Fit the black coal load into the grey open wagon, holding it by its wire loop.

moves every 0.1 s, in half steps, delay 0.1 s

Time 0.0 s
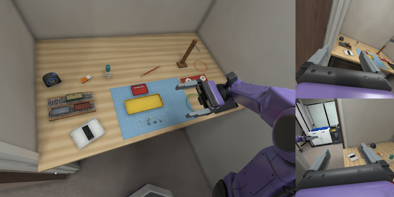C559 R550596306404507474473495596094e575538263 L462616190470507595593480531094e517540116

hold
R486508498501498499500
R463520497501498496500e479504500
R433536494505494491500e457508500
R410548493508492485500e436514497
R396558491510488480500e419520495
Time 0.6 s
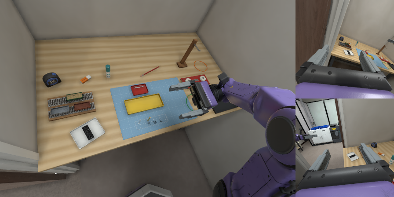C559 R541601306405511471470494595094e569540263 L462616190470507595593480531094e517540116

R392562489511486475500e406528489
R390566488513482474500e398536482
R392566489515482471500
R393566488515480468500e409542470
R397566489516480466500
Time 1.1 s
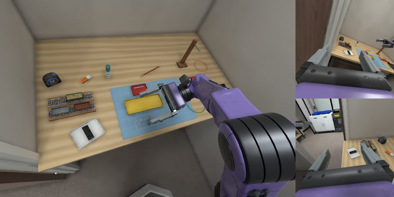C559 R520614304412530462458492591094e552545261 L462616190470507595593480531094e517540116

R403564489516478466500
R407564490519478466500
R410564490519478466500e423560461
R411566488518480465500e425566461
R411568488516480466500e431570463
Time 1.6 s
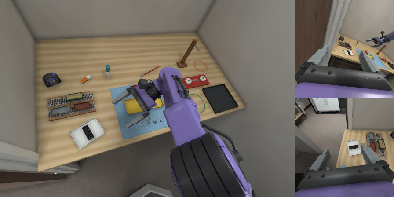C559 R499628301430556455442494581094e535555254 L462616190470507595593480531094e517540116

R410572487516480466500e439572470
R409578488515482474500e446572479
R409584488513486479500e455572487
R413590487508492488500e461572495
R417594488e468574503
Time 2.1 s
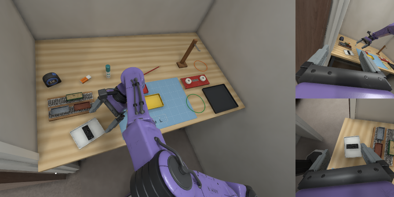C559 R480644299451573453431500572094e522571248 L462616190470507595593480531094e517540116

R428594487e473570506
R443590489e478568507
R460578491
R475562492
R487540494
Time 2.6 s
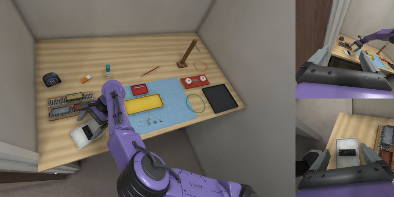C559 R466665296452574453430500572094e516587250 L462616190470507595593480531094e517540116

hold
hold
hold
R500500500500500500460
R499506499500500500460
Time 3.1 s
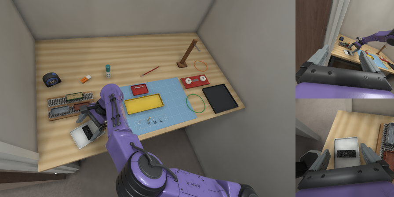C559 R466667296452574453430500572092e516589250 L462616190470507595593480531094e517540116

R496514496500500500460
R496518496500502500464
R496520496
R499518499
R501518499
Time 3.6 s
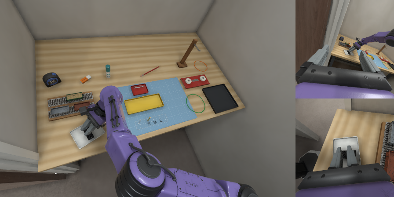C559 R465670295451574454431500572018e515590250 L462616190470507595593480531094e517540116

R501516501
R500514500
R500510500
hold
hold
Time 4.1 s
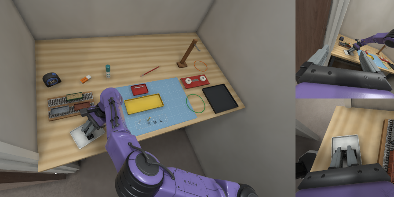C559 R465673295451574454431500572018e515592251 L462616190470507595593480531094e517540116

hold
R500500500500500500482
hold
hold
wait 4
Re510476519
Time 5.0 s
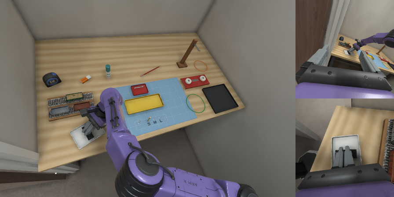C559 R465673295451574454431500572006e515592251 L462616190470507595593480531094e517540116

Re521454540
R500502500e532440555
Re536444559
Re540450560
Re545456564
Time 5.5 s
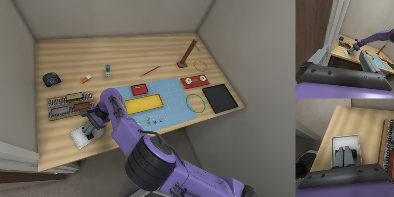C559 R465673295451574454431500572006e520584259 L462616189470507595593480531094e517540116

R500502500e551462566
Re554470569
Re557478569
Re558486570
Re559494569
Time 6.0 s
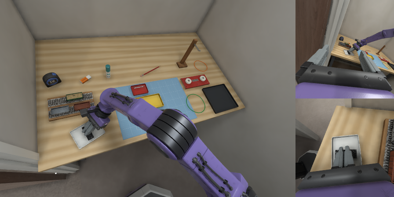C559 R465673295451574454431500573006e533575276 L462616189470507595593480531094e517540116

R500494500e551494554
R497478503500502500500e536488529
R493464505500510500500
R488456508500524500500
R484458509500538500500
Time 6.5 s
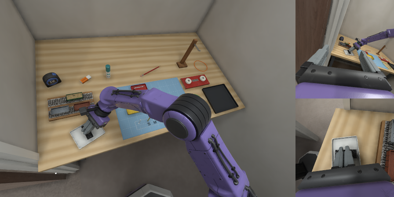C559 R464670296450574455434500575006e540573282 L462616190470507595593480531094e517540116

R480464514500544500500
R478472515500546500500
R477478517500544500500
R478482515500546500500
R478484515500546500500
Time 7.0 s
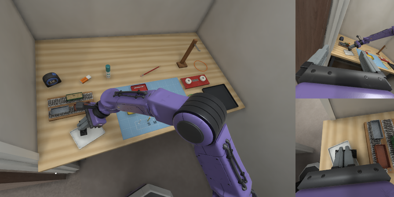C559 R459663299437574475464500593006e543564278 L462616190470507595593480531094e517540116

R477486517500546500500
R478488518501546499500
R478490518501544499500e489486474
R477490517503544500500e487488475
R477492517501544501500e487492478
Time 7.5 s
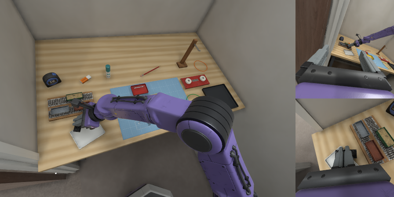C559 R455660302433574496494500600006e542561274 L462616190470507595593480531094e517540116

R476494518500546500500e484496475
R477496520500546500500e479500473
R477496520500546500500e472502465
R477498520501546501500e469504462
R476498518500546500500e468510464
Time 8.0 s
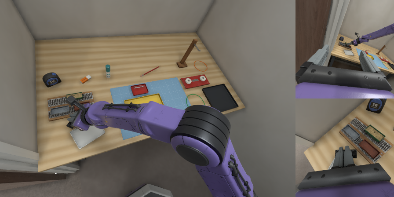C559 R450659307436574518528500596006e538560268 L462616190470507595593480531094e517540116

R476500518500546500500e475514480
R474498520500544500500e483518495
R474500520503544500500e482524503
R476500521501546499500e479528497
R474502520500546500500
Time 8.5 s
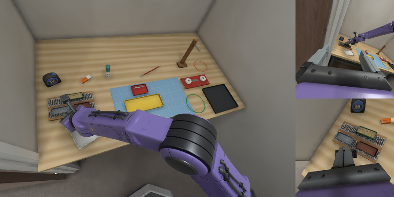C559 R444660311447574541561500579006e532564265 L462616190470507595593480531094e517540116

R474504520500546500500
R471506520501544501500
R471508520501544501500
R473510521501540501500
R477510517500534500500
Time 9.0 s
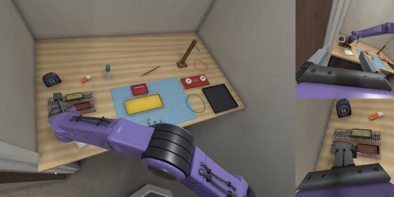C559 R439661315462574555582500557006e526572263 L462616190470507595593480531094e517540116

R485508511500524500500
hold
R497500500
R500498500
hold
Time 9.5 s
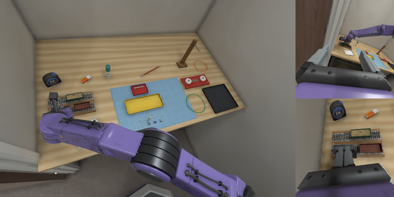C559 R436662317469574559589500545006e522580261 L462616190470507595593480531094e517540116

hold
R491502508
R484502515
R478504518
R478504518500498500500
R484506515
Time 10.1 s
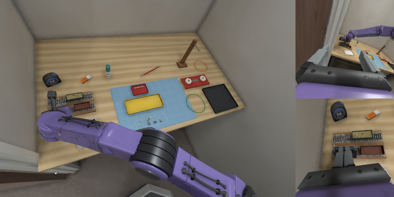C559 R434663319470574559589500545006e521585263 L462616190470507595593480531094e517540116

R488504511
R495506506
R499504501
R500506500
R500506500
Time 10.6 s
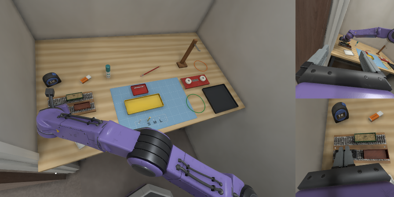C559 R432664321469575559589500546006e521588264 L462616190470507595593480531094e517540116

R500508500
R500508500
R500510500
R500510500
R500512500
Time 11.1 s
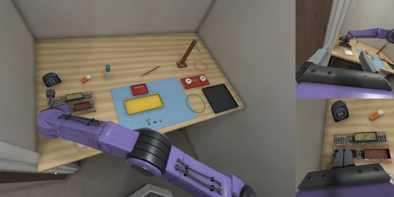C559 R432665321469574559589500546006e520589264 L462616190470507595593480531094e517540116

R500512500
R500510500
hold
R500504500
R500502500
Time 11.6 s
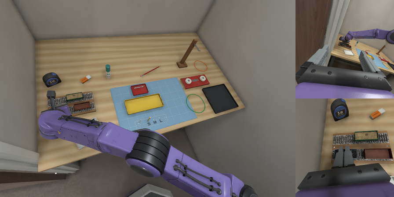C559 R432667321469574559589500546006e520590264 L462616189470507595593480531094e517540116

hold
hold
hold
R500502500500500500510
R500502500500500500508
hold
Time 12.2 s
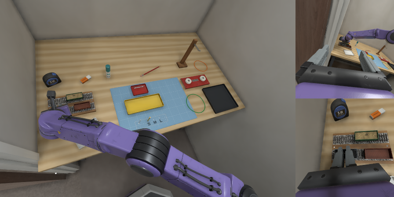C559 R432667321469574559589500546016e520590264 L462616189470507595593480531094e517540116

hold
R500494500
R500484500
R501468499500500500515
R504452496
R509436484500500500538
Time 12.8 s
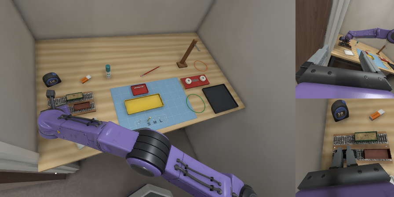C559 R432664321469574559589500546029e521586264 L462616190470507595593480531094e517540116

R517426469
R524422455500500500525e522414472
R531422444
R533432441501502499515
R531444444
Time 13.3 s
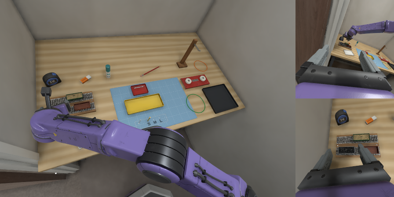C559 R435650314468574559588500547079e525573260 L462616190470507595593480531094e517540116

R522464460
R511480478499500499500
R504494493
hold
hold
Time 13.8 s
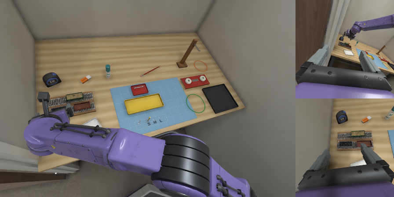C559 R439642306469574560589500546094e529563255 L462616189470507595593480531094e517540116

hold
hold
hold
hold
hold
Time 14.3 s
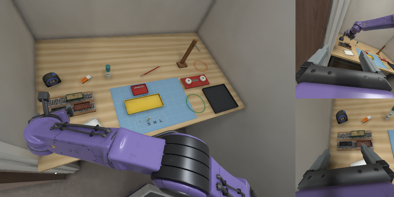C559 R439642306469574559589500546094e529563255 L462616190470507595593480531094e517540116

hold
hold
hold
hold
hold
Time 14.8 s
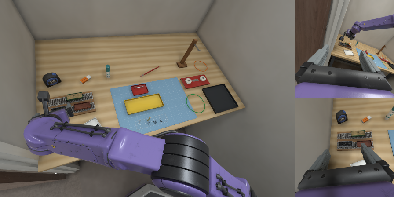C559 R439642307469574559589500546094e529563255 L462616190470507595593480531094e517540116

done
